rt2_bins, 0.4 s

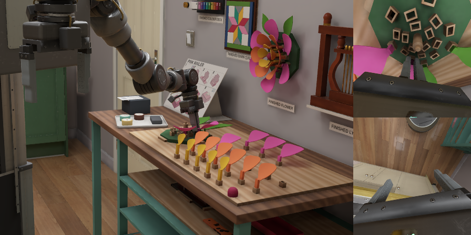R 505 -279 1260, 0 0 -100, 0 100 0, 110. L 73 827 901, 25 1 -97, -3 100 0, 10. Base. Camera 1203 -893 1432, -57 79 -23, 81 59 2

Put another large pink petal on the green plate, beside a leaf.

0 128 128 128 128 128 128 0 128 128 128 128 128 128 223 128 128 128
